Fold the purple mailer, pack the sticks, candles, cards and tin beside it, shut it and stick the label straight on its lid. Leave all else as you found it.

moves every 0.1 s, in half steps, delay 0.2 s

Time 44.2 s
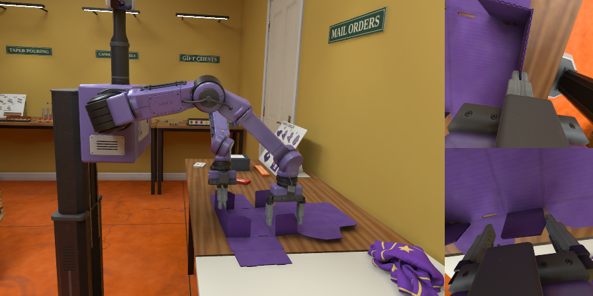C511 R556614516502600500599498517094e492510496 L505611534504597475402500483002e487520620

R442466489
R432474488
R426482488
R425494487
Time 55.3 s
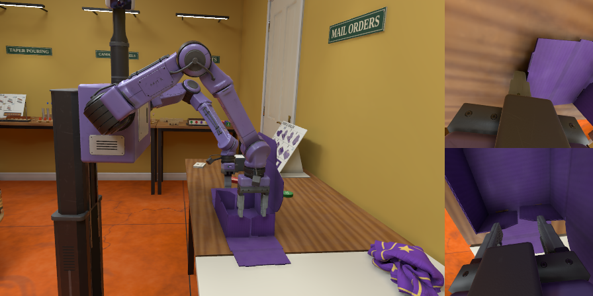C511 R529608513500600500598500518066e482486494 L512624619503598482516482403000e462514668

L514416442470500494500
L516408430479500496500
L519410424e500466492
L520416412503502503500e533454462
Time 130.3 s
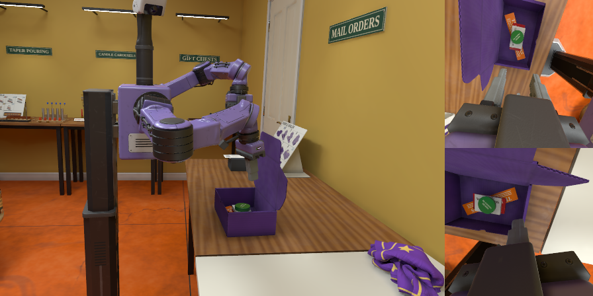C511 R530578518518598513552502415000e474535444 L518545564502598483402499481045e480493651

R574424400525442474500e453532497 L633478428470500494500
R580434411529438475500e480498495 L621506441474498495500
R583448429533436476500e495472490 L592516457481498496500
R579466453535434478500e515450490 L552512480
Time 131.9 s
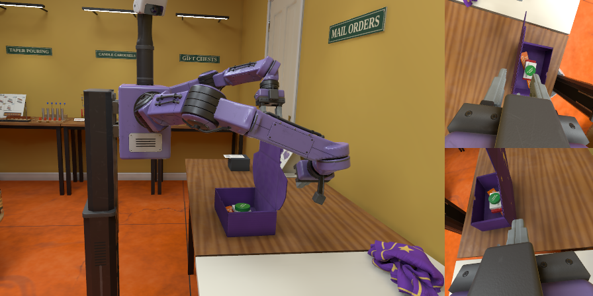C511 R562575499484557580598502518000e491516453 L546539549506593463402498481045e487502631

hold
R500500500
L500500500
R499500499
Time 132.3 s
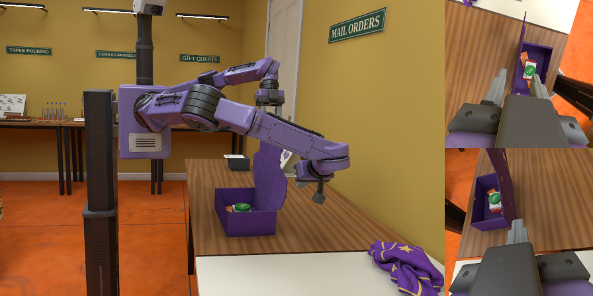C511 R562575499484557580598502518000e491516453 L546539549506593463402498481045e487502631

R499500499
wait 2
R490518526500494503500 L496532499499496501500
R482536549499490504500 L493564499499494504485
R474546563497490506500 L492580500499494504500
R474540555 L496566502499496504460
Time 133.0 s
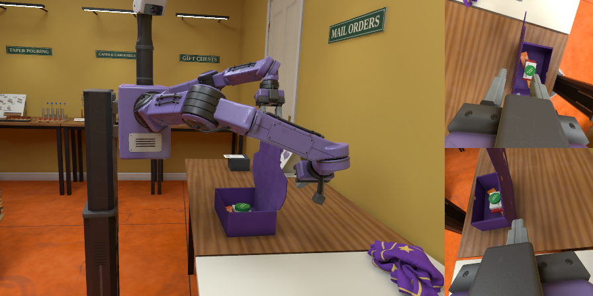C511 R562576499484557580598502519000e491516453 L545540549506593463402498480045e487503632

R477524533 L499542501499498501470e506520508
R481510512 L496522499e504514504
R487502499 Le504514501
R490502496
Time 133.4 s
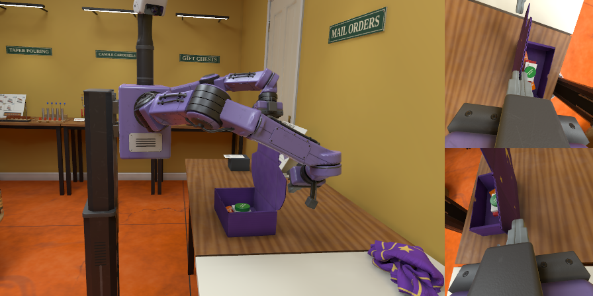C511 R557582509478558579597505523000e493516454 L545550549505592461403496478002e488506634

R486502498501500501500
R476502502501500501516 L506522500
R471500508
R468500517500500500520
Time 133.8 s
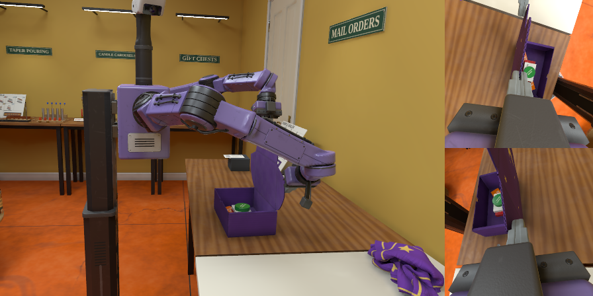C511 R554582509479558579597505523000e491517452 L544550549505592461402496479002e488507635

R471498528
R474500536500498500512
R475500545
R476500549501500501510
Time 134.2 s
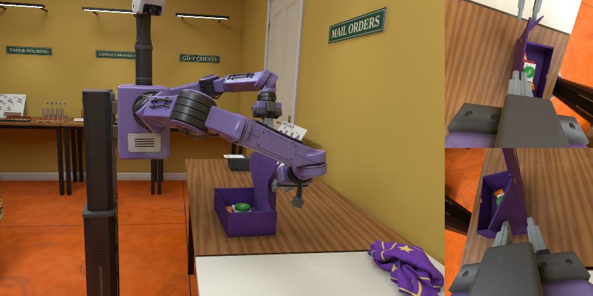C511 R549582511479558579597504523032e485520449 L544550549505592461402496479002e488507635

R479500552
R483500553
R492502553
R502502551500500500491
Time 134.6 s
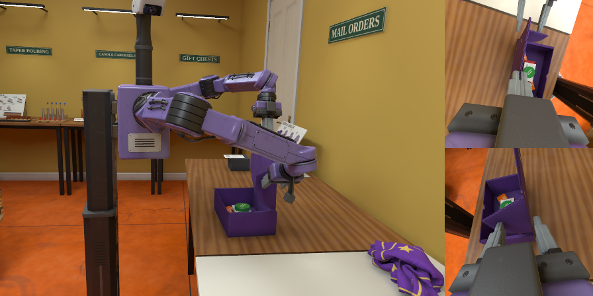C511 R545582518479558579597504523053e483521447 L544550549505592461402496479002e488507635

R511504538
R518502522500500500472
R523504508
R520502505501500501490
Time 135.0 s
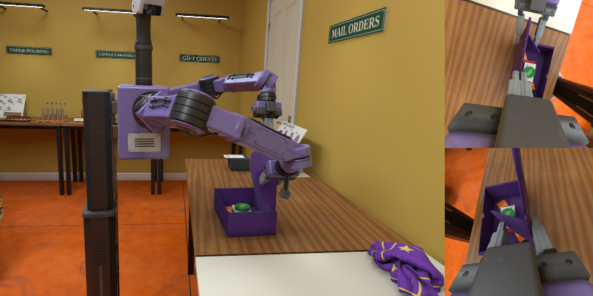C511 R543582527479558579597504523045e486518449 L544550549505592461402496479002e488507635

R517502502501500501490
R510502501499500501492
R508502500499500501485
R504502498
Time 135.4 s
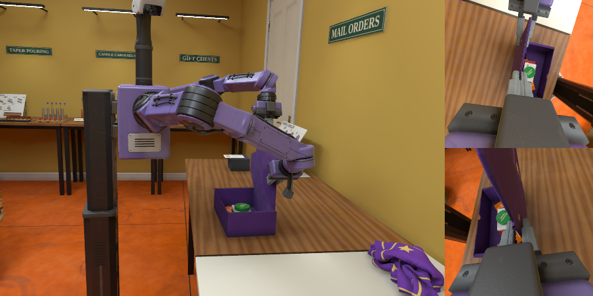C511 R546582528479557579597504523015e490517451 L544550549505592461402496479002e488507635

hold
L503520500504496501524
L504512501
L504492501
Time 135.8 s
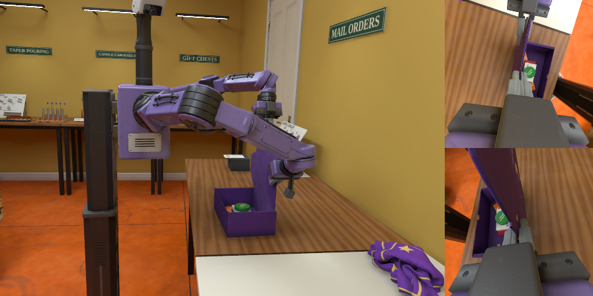C511 R547582528479557579597504523008e490516452 L544550549505592461402496479002e488507635

R499502499500500500500 L497452524
L488432551
L480444588500500500500e480476583
L474472613e475488606
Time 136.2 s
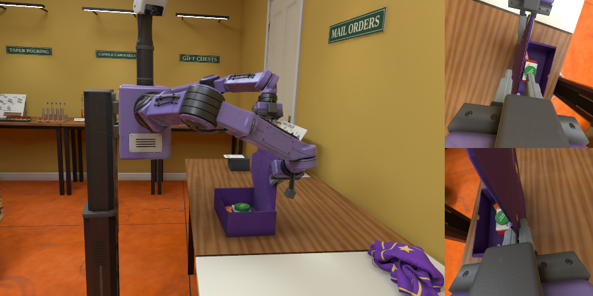C511 R547582528478557579597505523008e490516452 L544550550505593462403496478026e488506635

L470498628e469504621
Re500506500 L469508633e459506620
L473522628e456522615
L480540621497500500474
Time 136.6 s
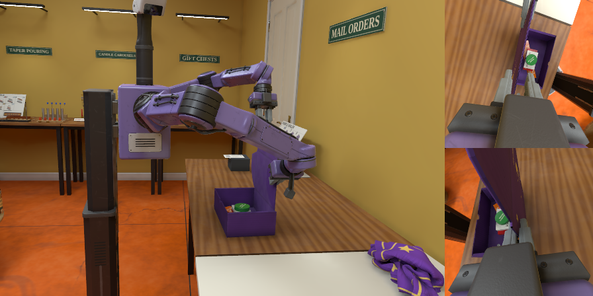C511 R547582528479557579597504523008e490516452 L541543566505592462403496477026e484503651

L495570602494500497500
L508596582493500496500
L511616562493500493500e475570556
L507624548494500495500e482576543
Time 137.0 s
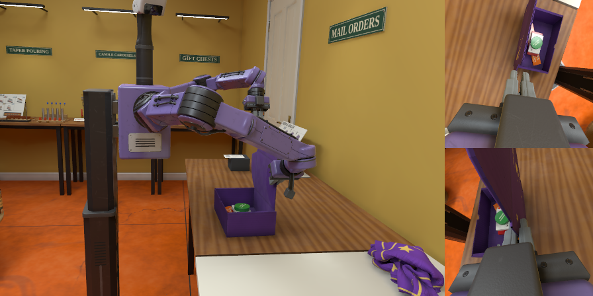C511 R547582528479557579597504523008e489517451 L538548587506592461403497477000e477508669

R500502500 L497628533
L485622519
L463590498
L443548482e482516519
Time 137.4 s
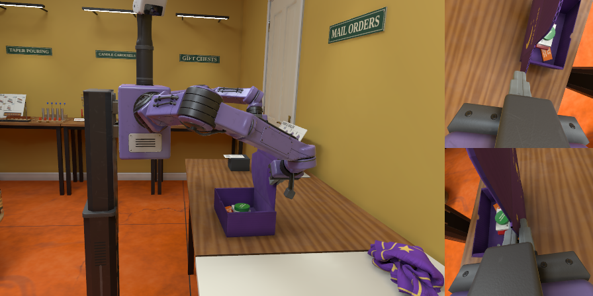C511 R547582528479557579597504523008e489517451 L539568596509590457403499477000e474520678

Re500502500 L437512465e488502513
R500502500 L442500457
L457498446
L471498440
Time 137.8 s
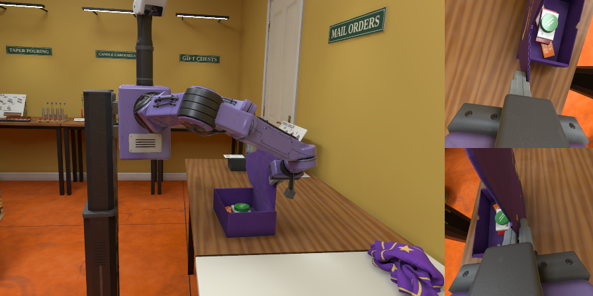C511 R547582528478557579597504524008e489518451 L532580595510590457403499477000e471524681

L487498438
R501502501 L495498441
R496502499503502491500 L494502454500500497500
R487504496504502481500 L488506469500500494500e510506490
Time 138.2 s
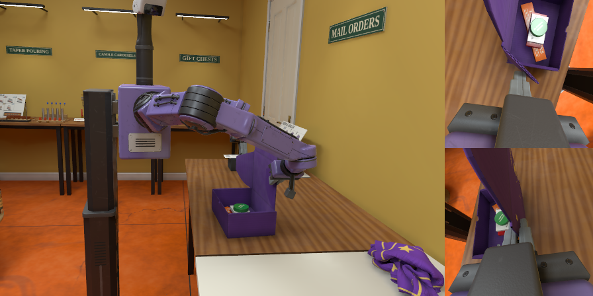C511 R547582528477557579597505524008e490517452 L525580586509590457403499477000e473522678

R480504495506502476500e445540462 L482510481e501508499
R476504494508502471500 L480512484500500494500
R472506495509502467500 L474518487501500493500
R470508494511500461500 L470522488502500489500
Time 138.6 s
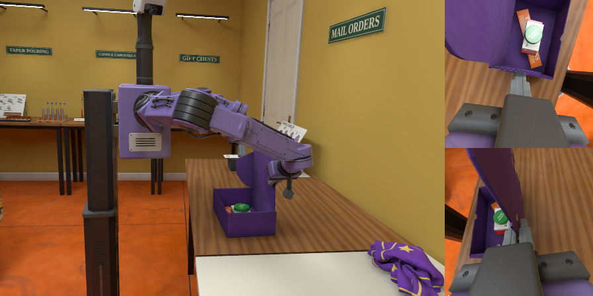C511 R545582527483558580597496524008e485519448 L524580580511590457403501477000e476522675

R469508495512500464500 L470522491501500490500
R474508495510500469500 L474520492503500491500
R479508496509500473500 L481518494501500493500
R480508498508500474500 L483518495
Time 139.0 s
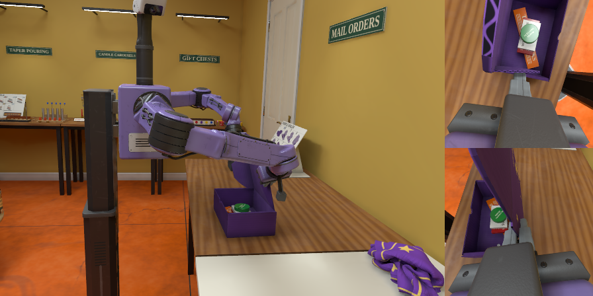C511 R541583526494556582594476523008e472533443 L519584578516590458403506477000e475522676

R480510498508500474500 L483518495500500494500
R481510496508502474500e442554503 L483518495501500493500e500512503
R481512496508502474500e442552506 L484520496
R481512496506500476500e442552509 L484520496503500494500
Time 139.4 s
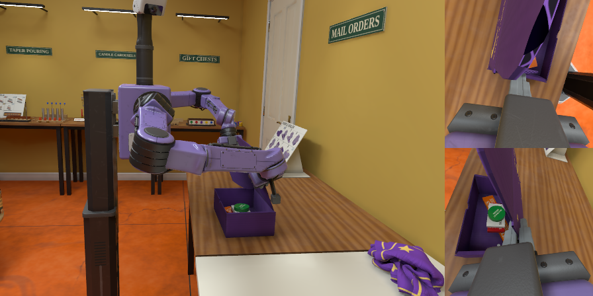C511 R537585525504553585589459522008e459544442 L515587577519589459403511477000e475523677

R481512496508500477500e445546512 L487522496503500494500
R483512498508500477500 L487522496501500493500
R484514496509500476500 L489522495501500493500
R484514496508500474500 L487522496501500493500
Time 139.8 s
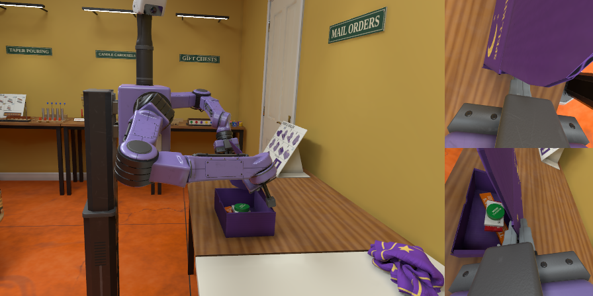C511 R534586525510550586583448520008e452550443 L513590577522589460404514477000e475524677

R481518496509500467500 L486528495501500493500
R480522495510500466500 L486532495503500491500
R484518496509500473500 L490526496
hold
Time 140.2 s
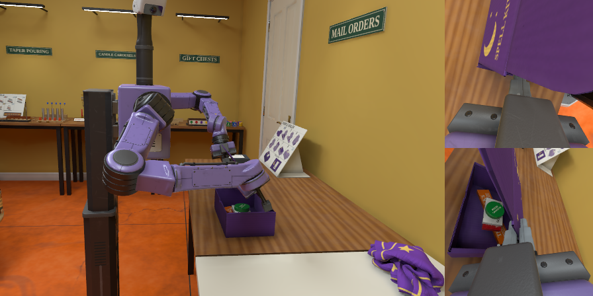C511 R531589524518543588572433518008e441559447 L511595576526588461404519477000e475526676

R497504500
hold
hold
L495468523
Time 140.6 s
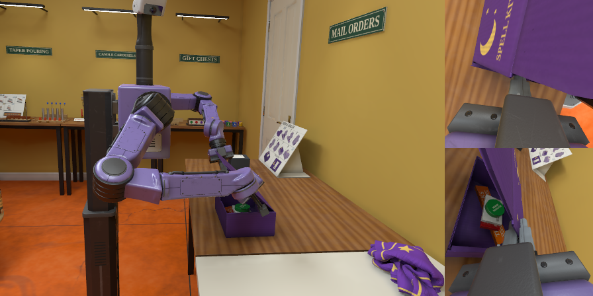C511 R529590523522539589565426516008e438562449 L509597576528588461405521478000e476527676

L489434544e459462544
L483400542e455448545
L478388521
L483384492
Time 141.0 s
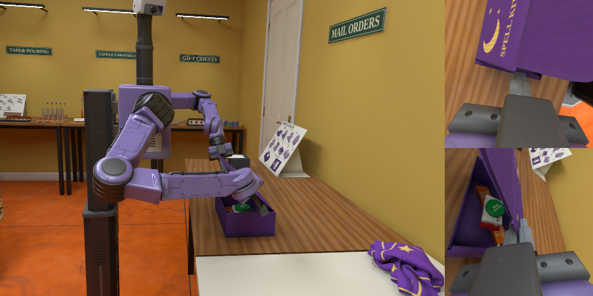C511 R529590523522539589565426516008e437562449 L509593578529588461405521477000e473525679

L491388472504502501540
L501410458516500504540e531422444
L515436451528498505540
L531460444538498506534
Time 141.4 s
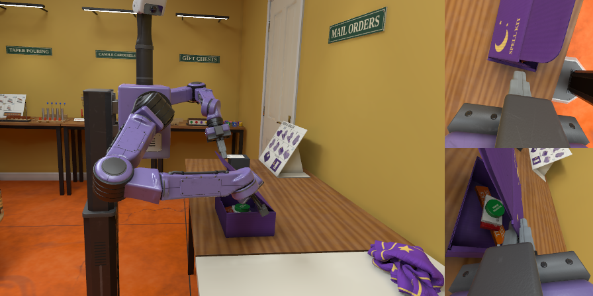C511 R529590524522539589565426516008e438562449 L506574580529588462405521478005e469513681

L539472438543498504500
L543478433544498506500e549440351
L543482431543496504500e539456347
L538496424534498505500
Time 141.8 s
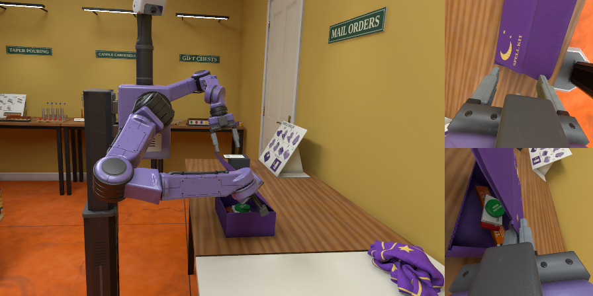C511 R529591524522539589565426516008e438562449 L510565571526594479404523481070e478500663

L533512418526498502500
L524526424
L516532436
L500532459e510520457
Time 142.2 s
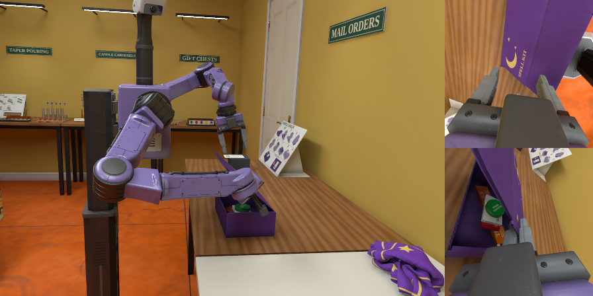C511 R529591524522539589565426516008e438562449 L516564558524597501404524485070e483494638

L485530478e506516481
L477534492e505514494
L473542497500500500500e504512496
L472550495e505514491
